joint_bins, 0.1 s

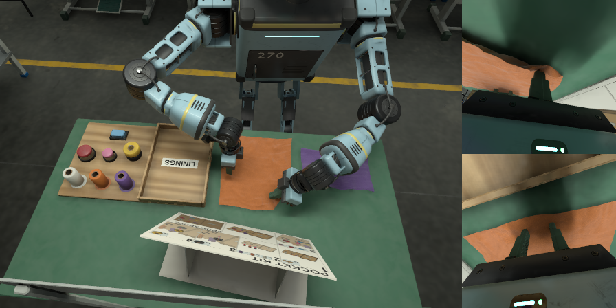R joints 107 45 -104 112 78 -74 -13, 439 -200 13, 1 0 -100, -99 13 -1, 40. L joints 90 9 -76 63 88 -67 -52, 559 -53 17, -6 -51 -86, 99 -14 1, 0. Torso joints 434. Base. Camera 947 -206 920, -52 1 -85, 1 100 0

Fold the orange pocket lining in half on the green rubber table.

128 128 128 128 128 128 128 93 129 127 131 117 131 125 118 0 128 128 128 128
